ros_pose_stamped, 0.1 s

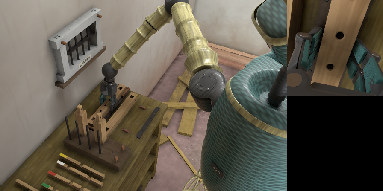R 233 -800 36, 13 7 -99, 53 -85 1, 56. Base. Camera 692 265 1214, -40 -60 -69, -86 52 4
pose: {position: {x: 0.2327, y: -0.7996, z: 0.0359}, orientation: {x: -0.958, y: -0.277, z: -0.074, w: 0.016}}
gripper: {position: 0.0563}
base: {forward: 0.0000, left: 0.0000, turn_left: 0.000}

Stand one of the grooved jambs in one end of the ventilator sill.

pose: {position: {x: 0.2328, y: -0.7996, z: 0.0420}, orientation: {x: -0.958, y: -0.277, z: -0.074, w: 0.015}}
base: {forward: 0.0000, left: -0.0001, turn_left: 0.000}
